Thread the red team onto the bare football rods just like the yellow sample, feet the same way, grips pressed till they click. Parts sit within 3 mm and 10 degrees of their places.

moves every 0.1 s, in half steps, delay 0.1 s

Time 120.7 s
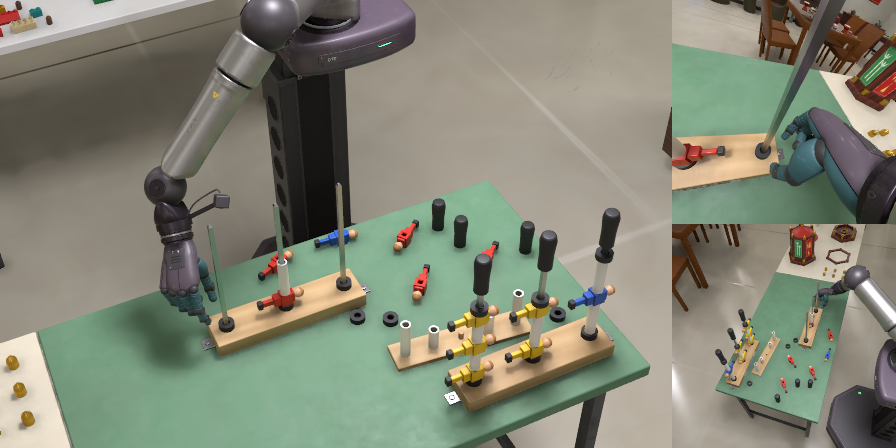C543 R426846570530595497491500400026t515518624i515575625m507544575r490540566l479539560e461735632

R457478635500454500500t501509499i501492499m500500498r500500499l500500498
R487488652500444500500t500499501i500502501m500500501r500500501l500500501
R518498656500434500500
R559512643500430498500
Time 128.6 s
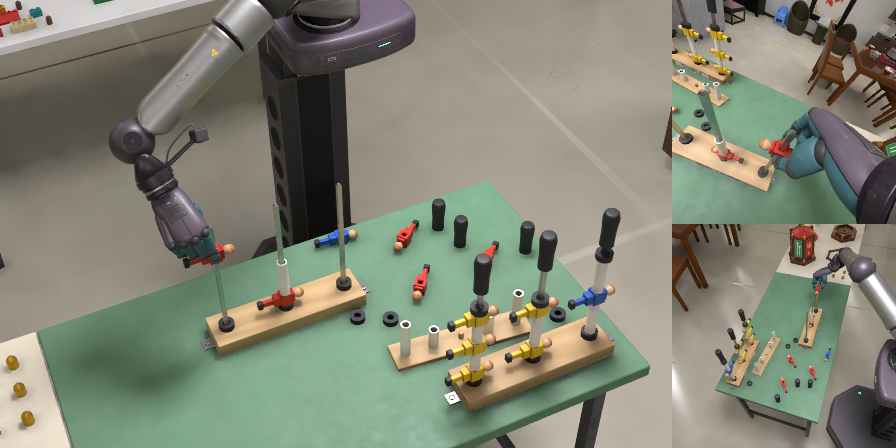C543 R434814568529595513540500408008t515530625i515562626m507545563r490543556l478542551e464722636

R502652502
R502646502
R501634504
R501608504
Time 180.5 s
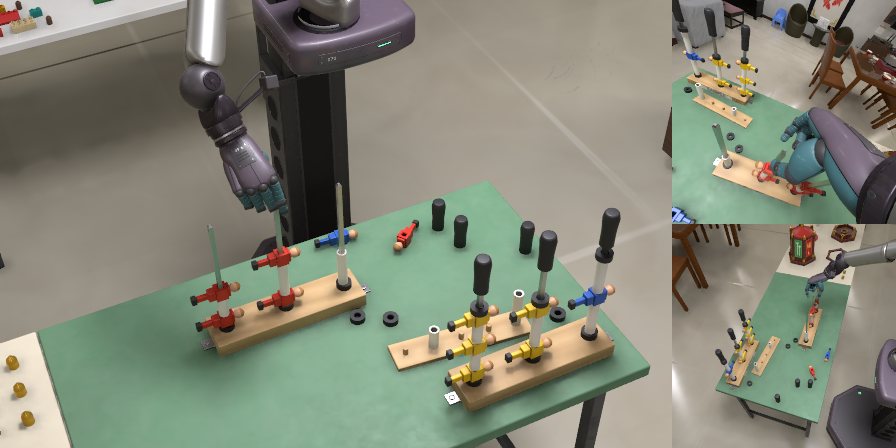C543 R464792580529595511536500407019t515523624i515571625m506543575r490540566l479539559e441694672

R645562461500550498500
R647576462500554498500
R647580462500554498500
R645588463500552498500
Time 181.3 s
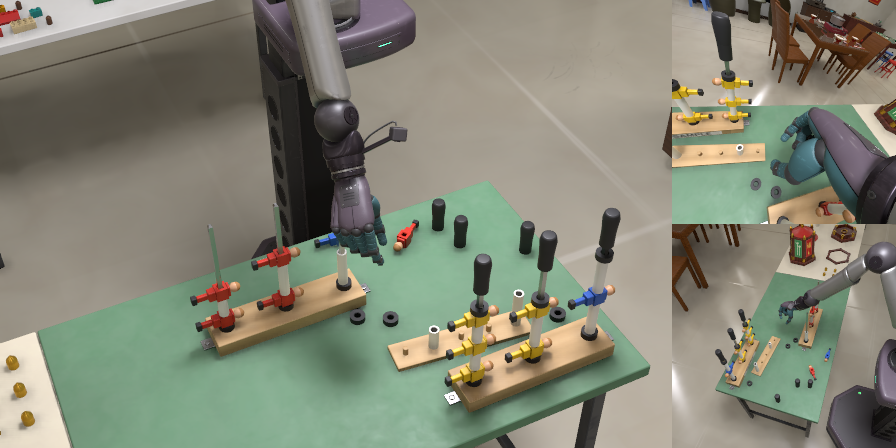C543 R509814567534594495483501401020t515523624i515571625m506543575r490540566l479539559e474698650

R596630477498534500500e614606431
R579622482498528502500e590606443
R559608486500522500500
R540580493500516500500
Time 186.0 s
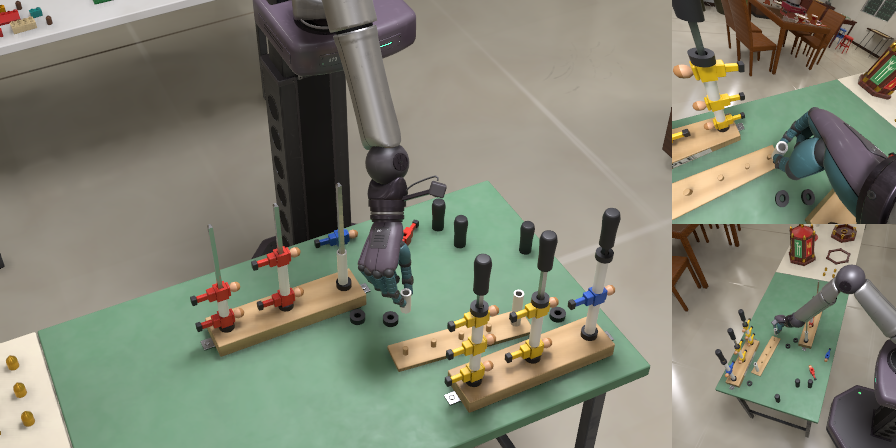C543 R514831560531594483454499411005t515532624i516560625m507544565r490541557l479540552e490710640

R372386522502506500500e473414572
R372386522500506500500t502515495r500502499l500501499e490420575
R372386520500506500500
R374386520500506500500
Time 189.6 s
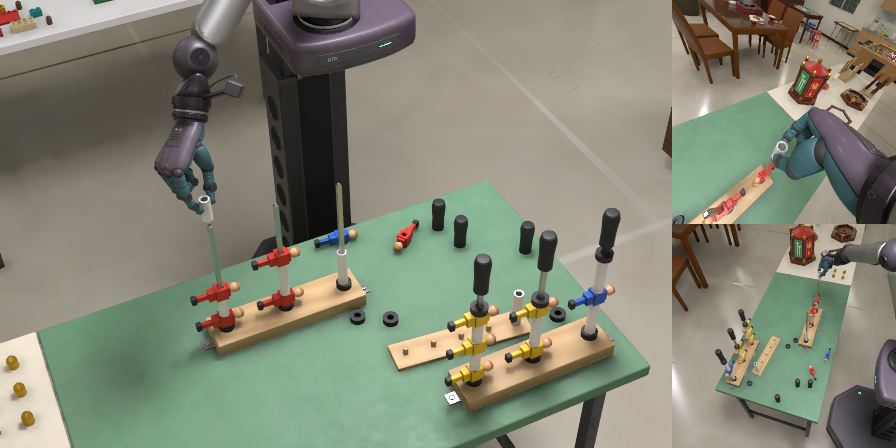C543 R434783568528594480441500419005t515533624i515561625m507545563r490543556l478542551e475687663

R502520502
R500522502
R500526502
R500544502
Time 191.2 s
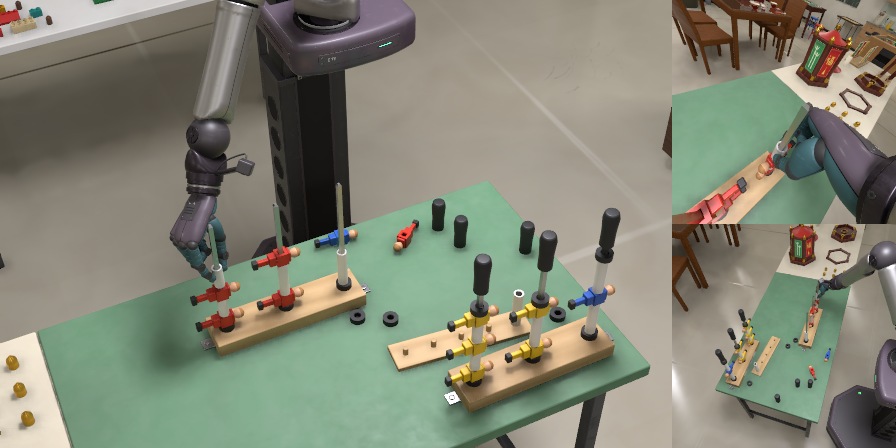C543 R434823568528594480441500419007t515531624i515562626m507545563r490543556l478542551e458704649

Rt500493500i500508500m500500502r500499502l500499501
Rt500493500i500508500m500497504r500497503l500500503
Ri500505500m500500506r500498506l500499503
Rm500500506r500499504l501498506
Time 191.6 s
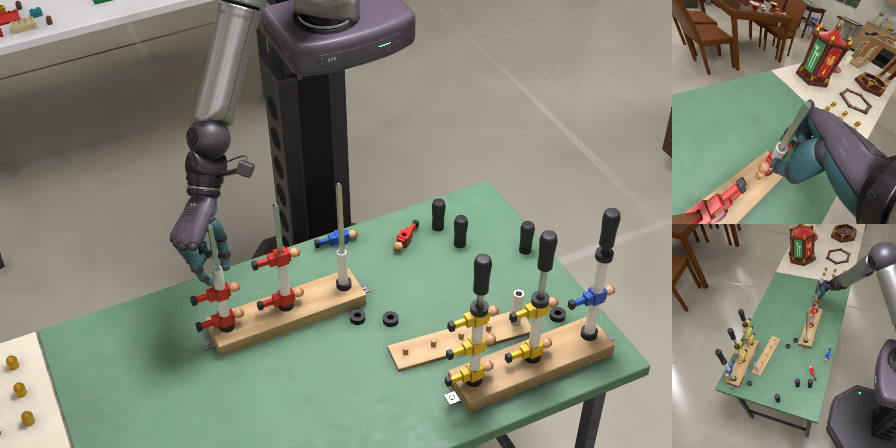C543 R434824568528594480441500419017t515524624i515570625m507543566r490540558l478542553e459705648

R502494502m499500506r500500503
R499468504m499500505r500500502l500500503
R497442508m500499503r500500502l500500502e458464551
R476424522m500500502r500500502e438454574
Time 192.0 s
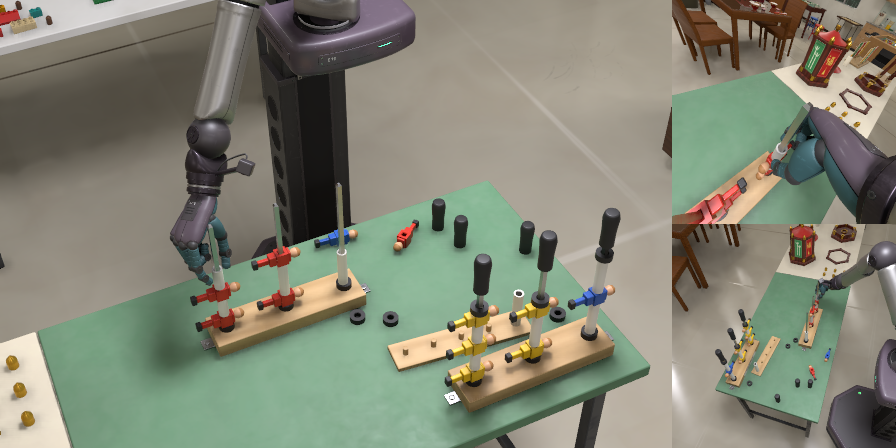C543 R434822568528594480441500419019t515523624i515571625m506543573r490540563l478540558e458704649

R456426539500498502500t500498501i499502500r500500502
R458450564500492502500r500500502
R481480582500482500500l501499501
R528520594500470500500
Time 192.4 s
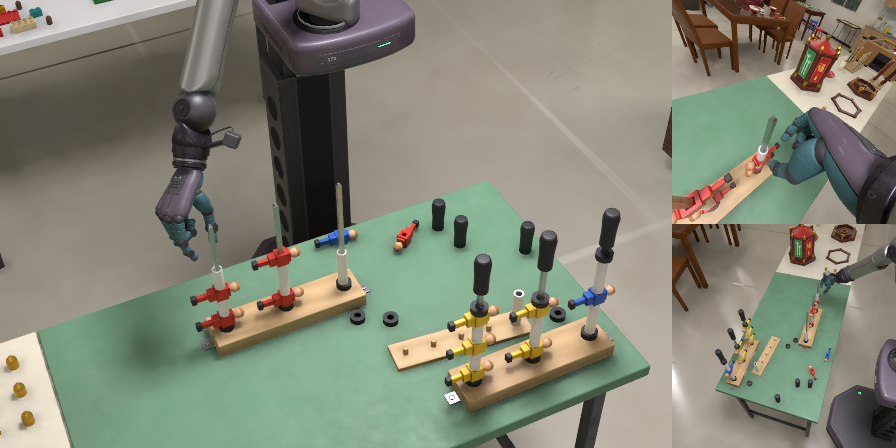C543 R428811575528594480443500418021t515521625i515572625m506543574r490540565l478540559e450697660

R568548598500460500500
R594566598500456502500
R604574598502454502500
R610576597502452502500e507518473
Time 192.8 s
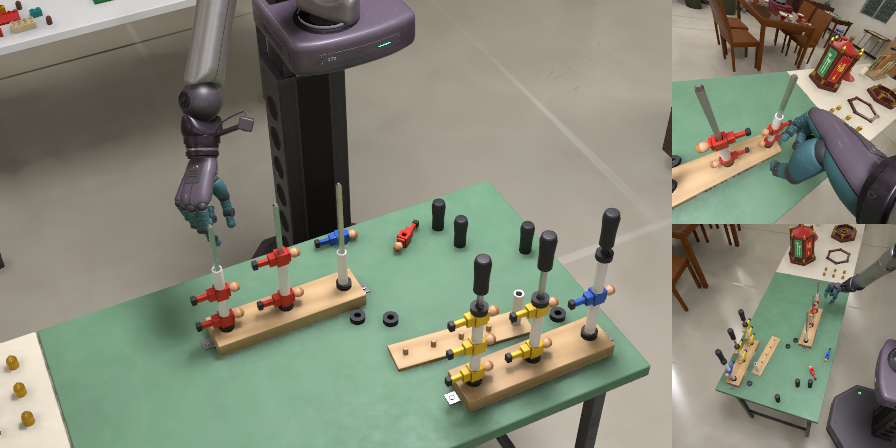C543 R438819590531594487461500408022t515521625i515572625m506543574r490540566l479539560e448695664

R610578599500452502500e502526468
R610578599500452502500e501534462
R610578599500452502500e502542456
R610576597500452502500
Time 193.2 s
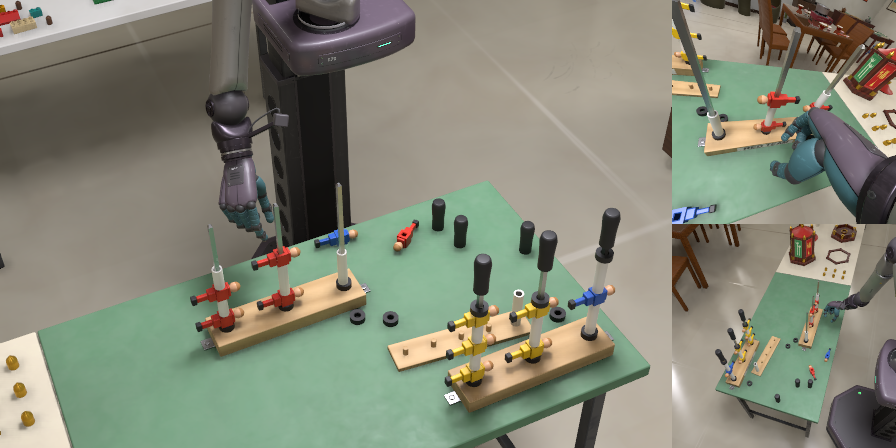C543 R456831606532595495487500401022t515521625i515572625m506543574r490540566l479539560e450699659

R610576597500452500500
R607574595500454500500
R602570590500456500500e512566443
R587560579500462502500e513562450
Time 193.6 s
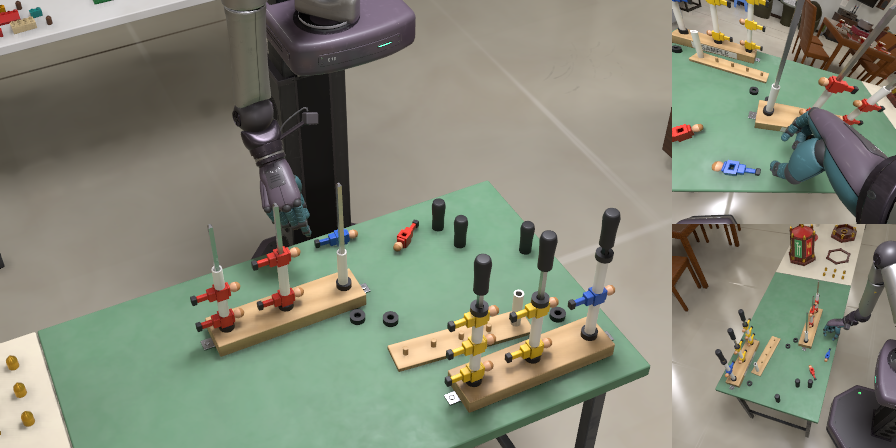C543 R474844621532595504513500401022t515521625i515572625m506543574r490540566l479539560e451707650

R573550566500468502500
R552536548500478500500
R536526535500484500500
R521514520
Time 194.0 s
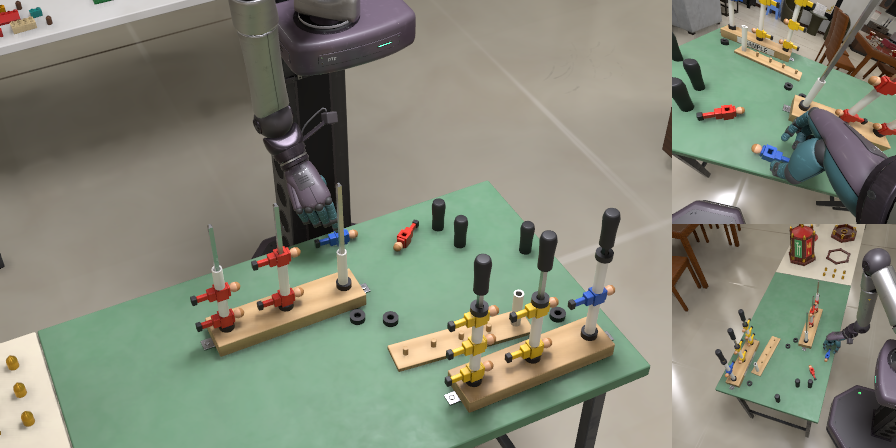C543 R485852631530595509530500404022t515521625i515572625m506543574r490540566l479539560e454716643

hold
hold
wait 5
R501502496
R502508490e518508489
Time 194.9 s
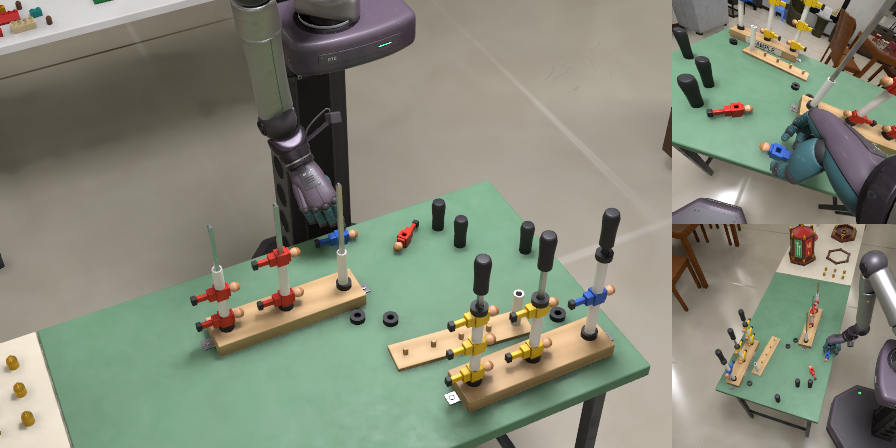C543 R487853633530595510532500405022t515521625i515572625m506543574r490540566l479539560e454719641

R504518489e532520479
R504528491e529530475
R503538494
R500542498t500507500i500494500
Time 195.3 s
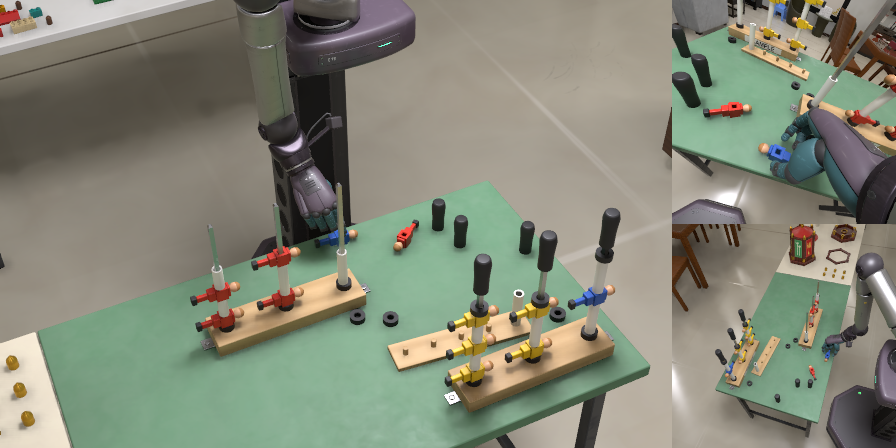C543 R487856631530595510532500405022t515521625i515572625m506543574r490540566l479539560e458721639

R500536502
R500524502t500507500i500494500e515528484
Rt500506500i500494500
Rt500505500i500494500
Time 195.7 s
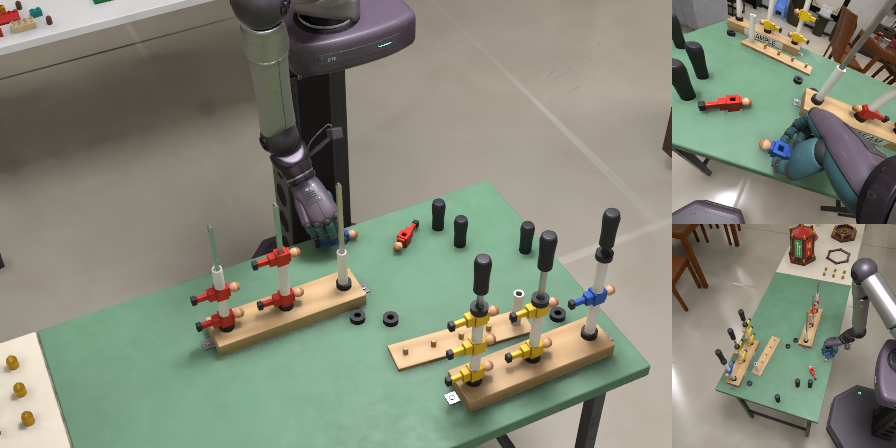C543 R487862631530595510532500405013t515528625i515567626m506543574r490540566l479539560e459728635

Rt500505500i501494500
R500500502t501504499i501495499
Rt501511496i502490496m500500498r500501498l500501498
Rt501517494i502484494m500500497r500500497l500500497
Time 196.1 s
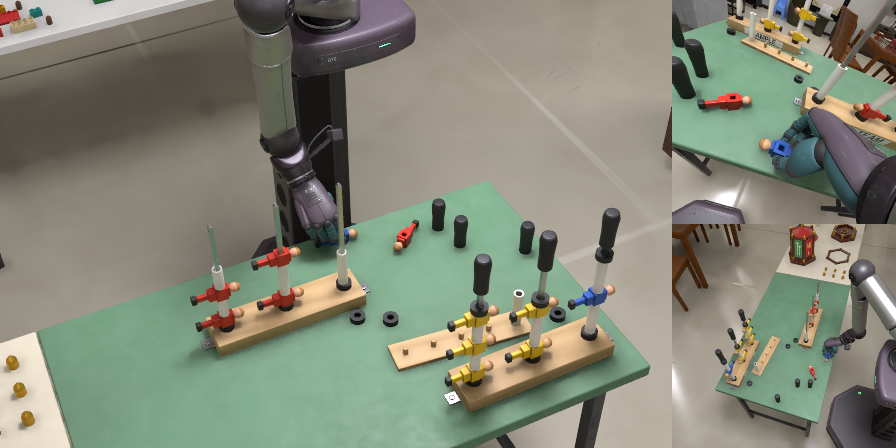C543 R487862631530595510532500405008t515530625i515564626m506543574r490540566l479539560e460728635

Rt501518494i502483494m500500497l501500497
Rm500500497r500500497l501500497
Rm500500497r500500497
Rm500500497l500500498
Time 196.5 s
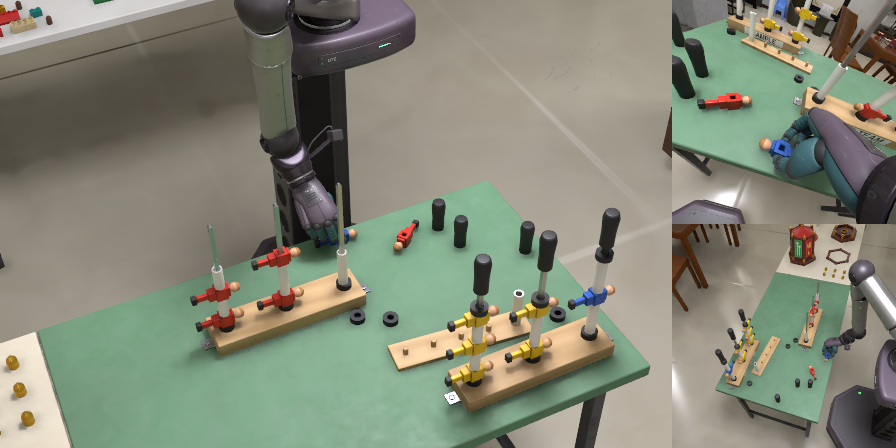C543 R487862631530595510532500405007t515531624i515563625m506543571r490540563l479539557e460729635

R500484502m500500497r500500497l500500498
R500454500
R499416496t502517494m500500497r500501497l500501498
R500382488
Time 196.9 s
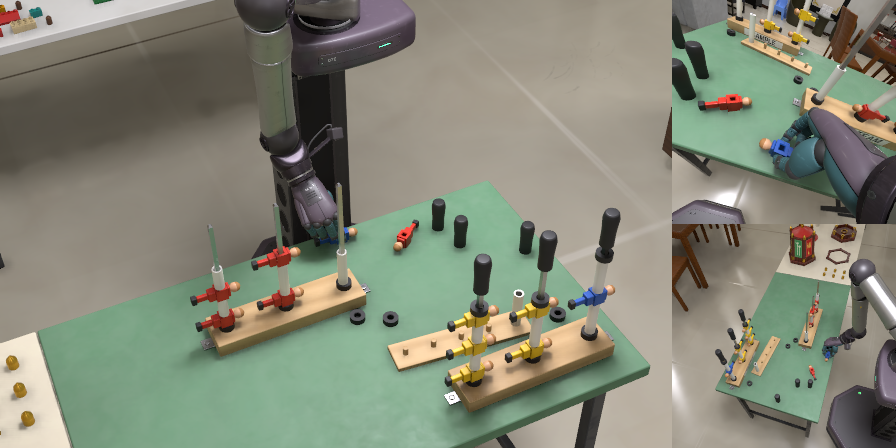C543 R487860631530595510532500405007t515532624i515563625m506544567r490540559l479539554e461726636

R498360475m500500497l500501498e521352585
R497350461e522348604
R495350448m500501498r499501499l500501499
R495352438
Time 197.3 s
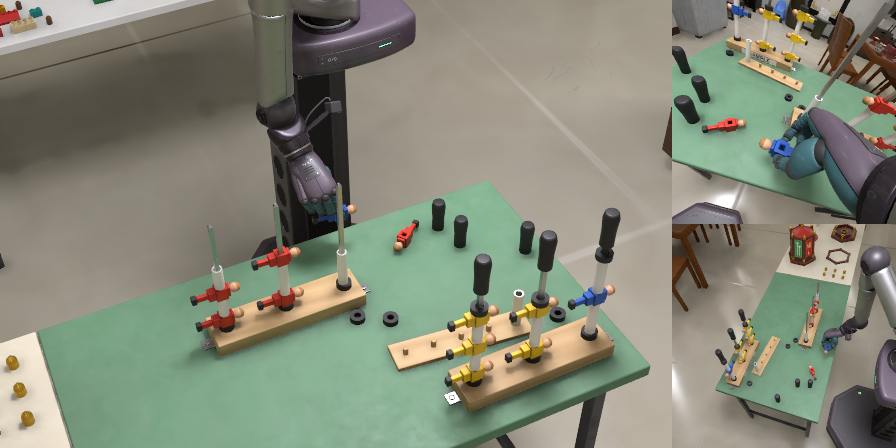C543 R487840627530595510532499405007t515532624i515563625m506544564r490541557l479540552e464705647

R494354432
R494354430r500502499l500501499
R493354428
R493354426
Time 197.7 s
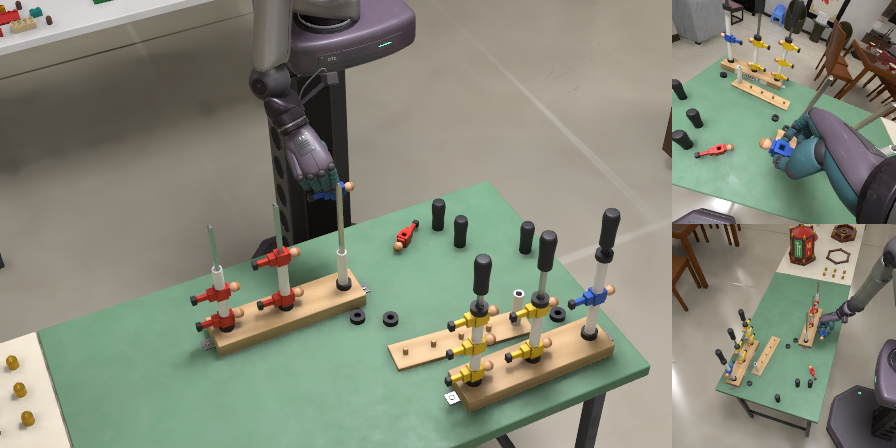C543 R486816617530595510532499405007t515532624i515563625m506545563r490542556l478541551e469686665

R492362419500498500500
R494374411502494500500
R492398407502492500500
R492426407502490500500
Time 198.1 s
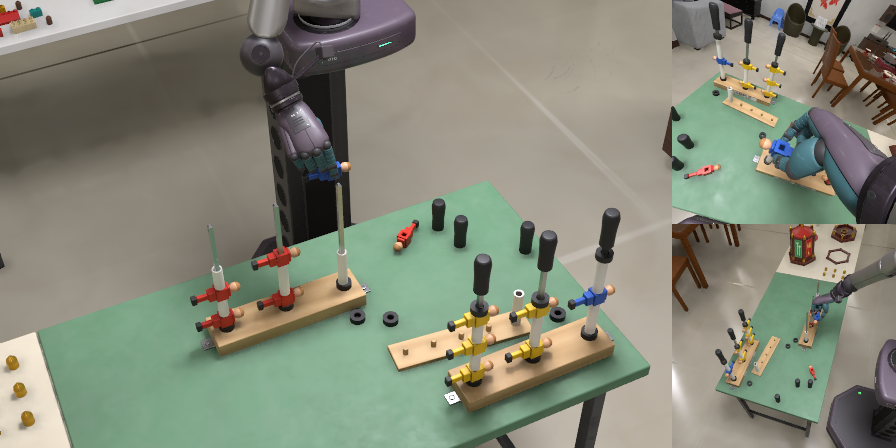C543 R485794603529595510534499406007t515532624i515563625m506545563r490543556l478542551e476679677

R492454419500490500500
R495476436500490500500
R497488459
R498496479
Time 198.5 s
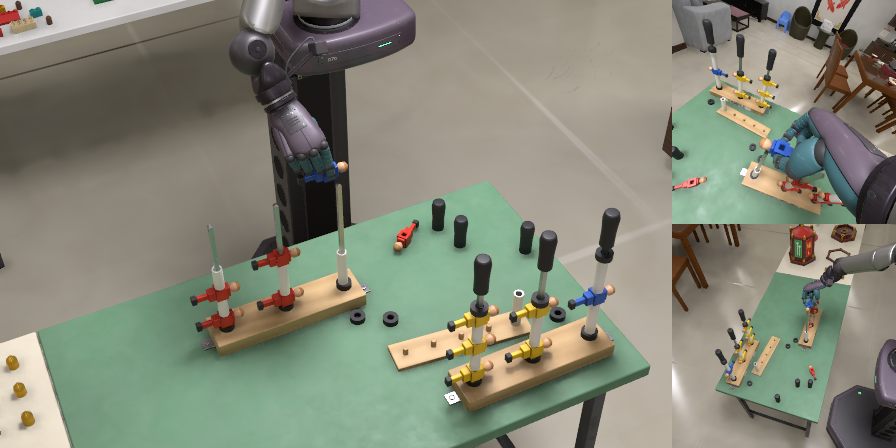C543 R484785590528595512539500408007t515532624i515563625m506545563r490543556l478542551e477681672

hold
hold
hold
R500498502
R501498504
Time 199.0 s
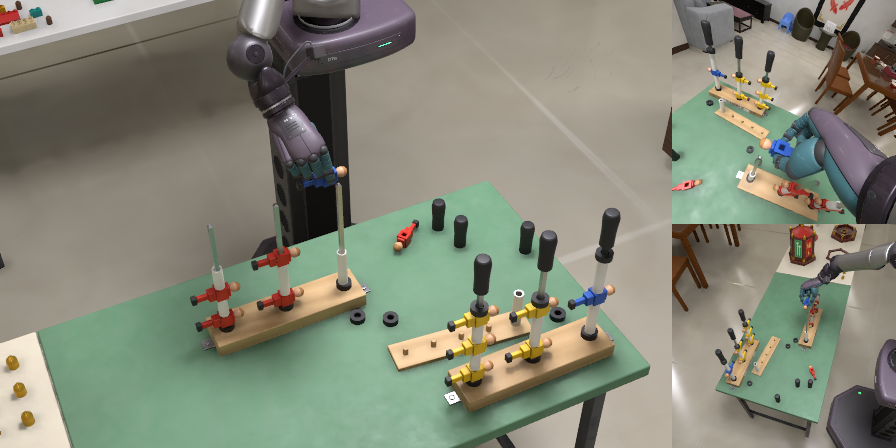C543 R484784587528595513540500408007t515532624i515563625m506545563r490543556l478542551e477682670

R511500516
R521502528
R526508535500502500500
R525514533
R516518521
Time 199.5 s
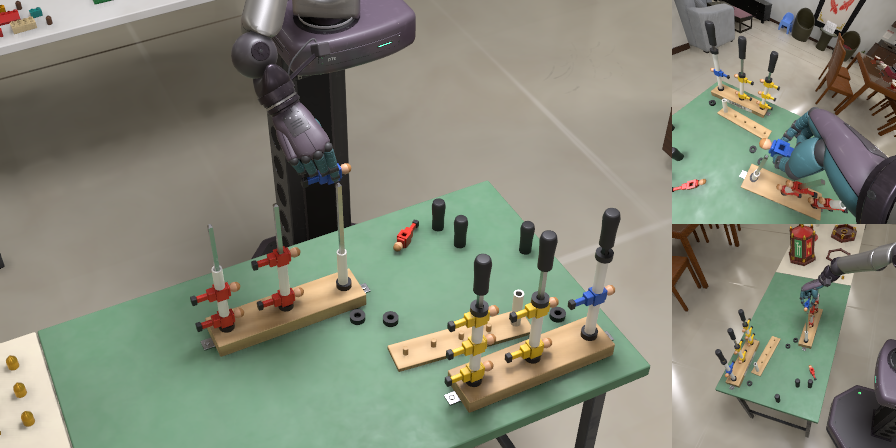C543 R486785590528595512540500408007t515532624i515563625m506545563r490543556l478542551e477681673

R508522512
R503522505
R499522504
R499522504
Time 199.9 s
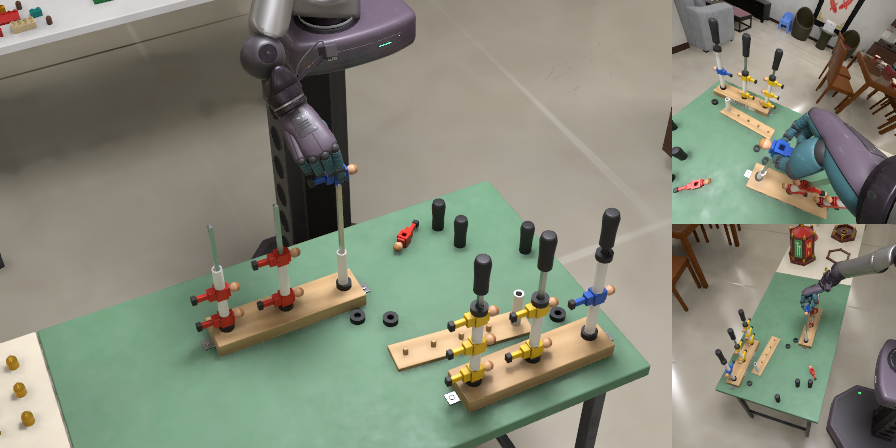C543 R489788592528595512539500408007t515532624i515563625m506545563r490543556l478542551e477681673

R499526504
R500548502
R500574502e486532453
R500610502e476550431
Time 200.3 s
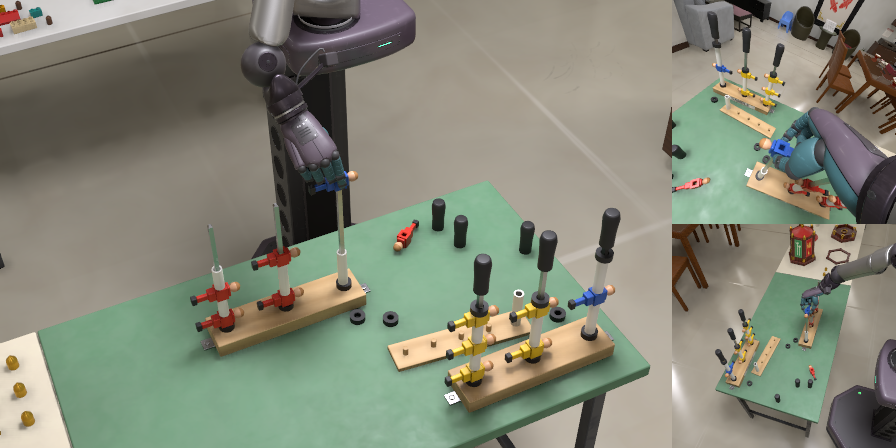C543 R489793592528595512539500408007t515532624i515563625m506545563r490543556l478542551e476682670

R500636502e464568416
R500650502e453582410
R498646502e451588414
R499624504e458580429
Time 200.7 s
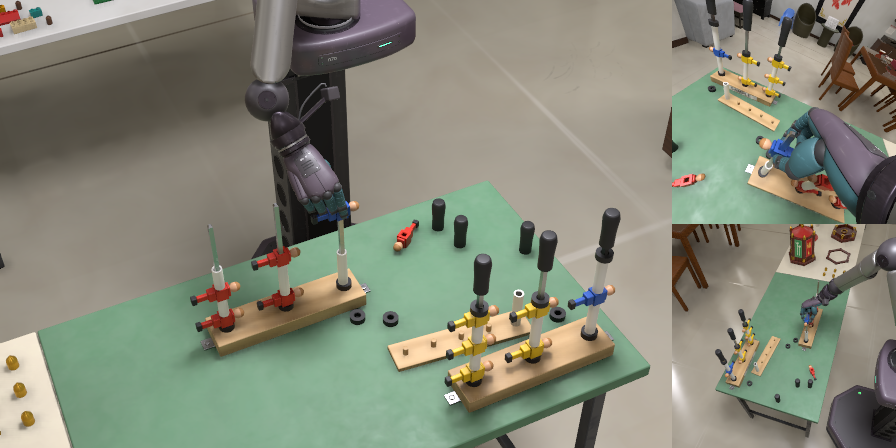C543 R489812592528595513539500408007t515532624i515563625m506545563r490543556l478542551e471691658

R499594504t501513496i502487496
R499560504t500504499i500496499
R500532502t500499500i500501500
Rt500497500i500503500
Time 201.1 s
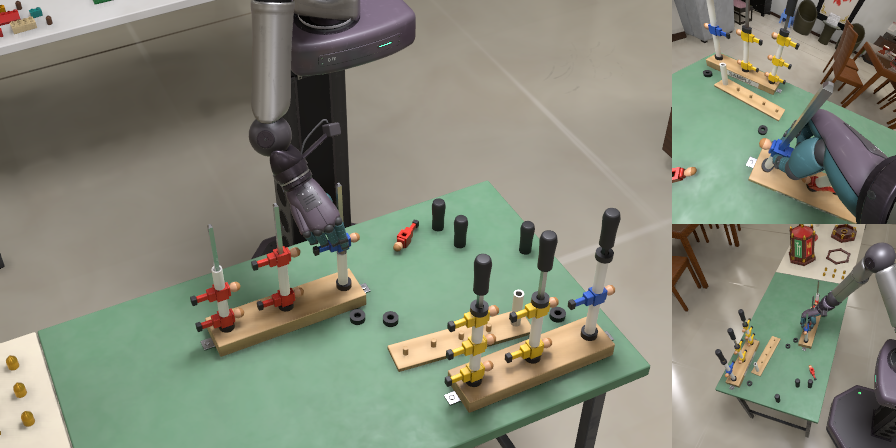C543 R489830592528595513539500408008t515531624i515563625m506545563r490543556l478542551e466703648

Rt500495500i500505500
Rt500491500i500508500m500501503r500498504l500498504
Rt500493500i500506500m500500506r500499503l500499503
Rt500496500i500503500r500498507l501498506
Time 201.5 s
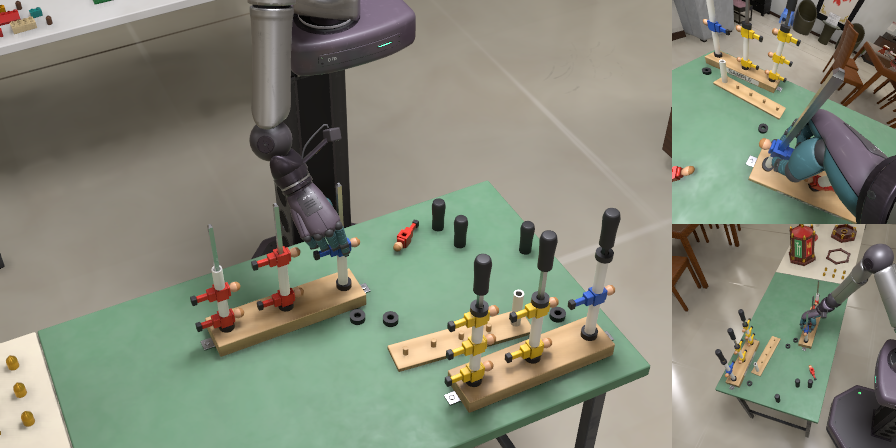C543 R489832592528595512539500408016t515526624i515569625m506545563r490543557l478542551e465704647

Rm500500506r500500504
R500480502t500501500i500499500m500499505r500500504l500500503
R500448502r500500502l500500502
R500408502m500499503r500500502l500500502
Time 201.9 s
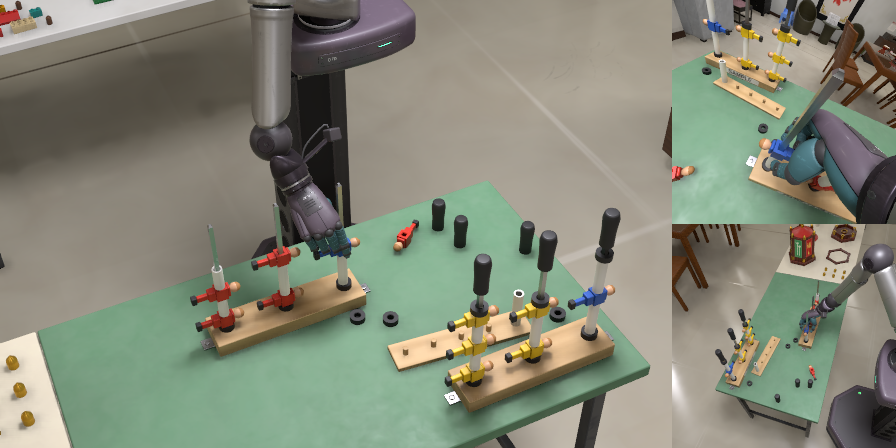C543 R489831592528595512539500408021t515522624i515572625m506544571r490541563l478540557e465704647

R502370502i500499500l501499502
R502346502r500499501
R501334504r500499501
R514338501500500498500r500499501
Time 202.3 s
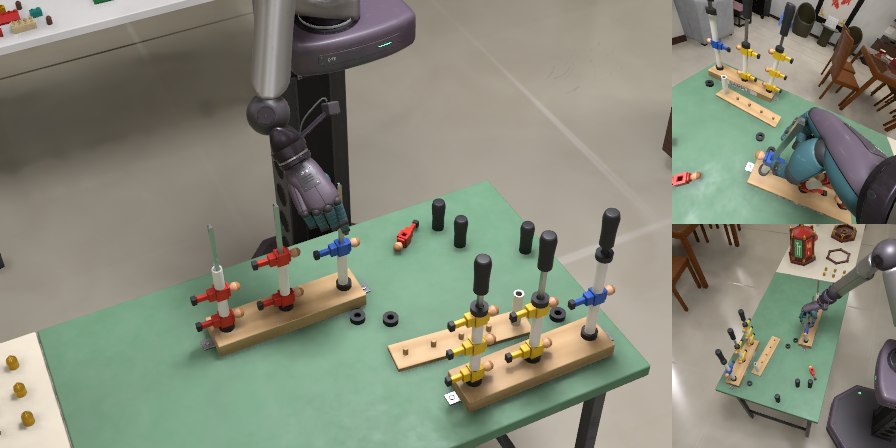C543 R489814592528595512539500408019t515523624i515571625m506543574r490541565l479539559e470692657

R534352494
R570390484
R610438475503498496500
R638492468503498494500
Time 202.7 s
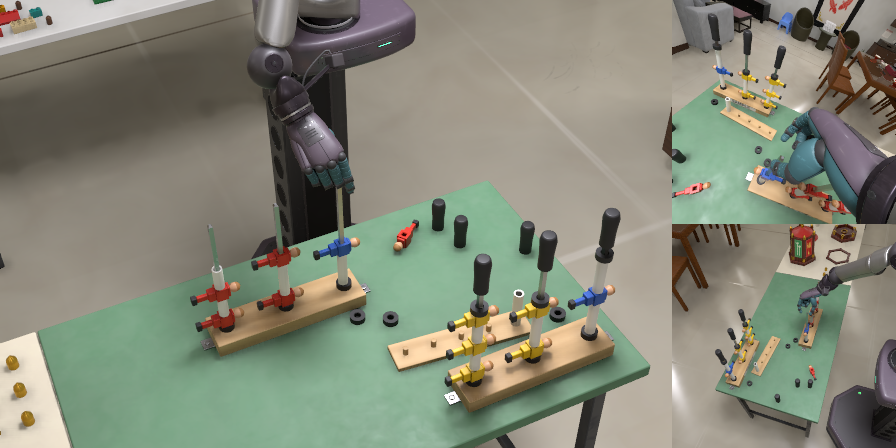C543 R493790591529595512539499408019t515523624i515571625m506543574r490540566l479539559e478681671

R649534464e547526456
R646566466501500494500e544542435
R638586468
R631600471501500496500
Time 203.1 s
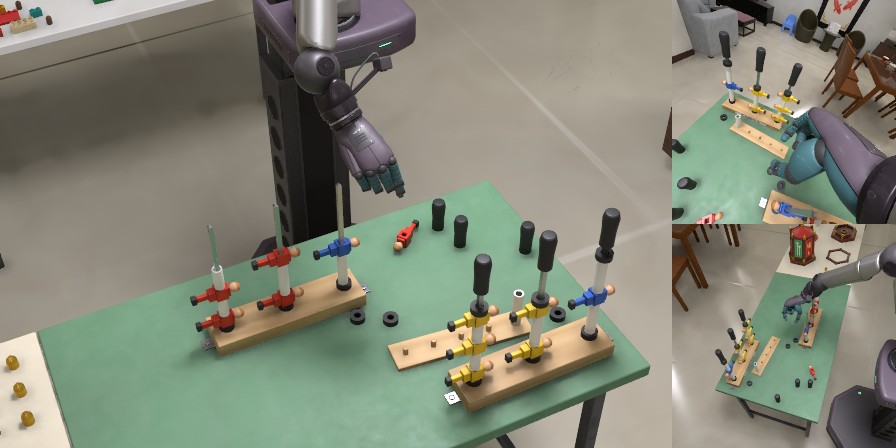C543 R516792585531594514540500408019t515523624i515571625m506543574r490540566l479539559e485684666

R627608472501500496500
R625612472501500496500
R623614472501500496500
R621612473501500496500
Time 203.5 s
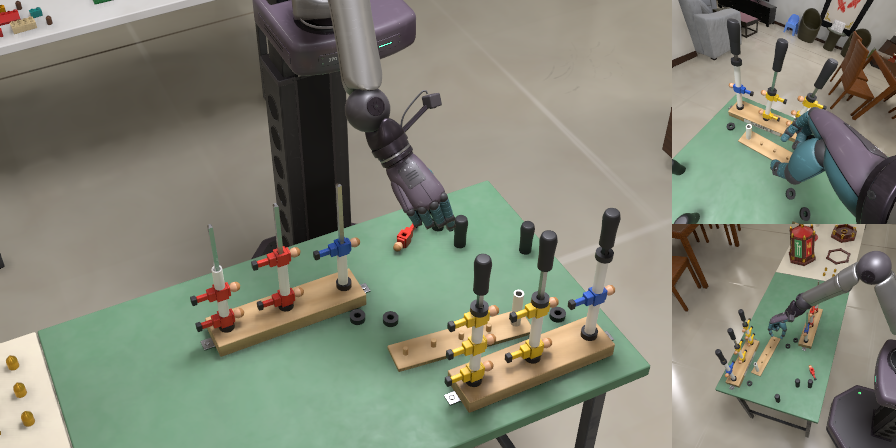C543 R537808580533593515540500409019t515523624i515571625m506543574r490540566l479539559e491695653

R619612473501500496500
R608604475501500496500
R596590477e549596452
R575570481e543580465
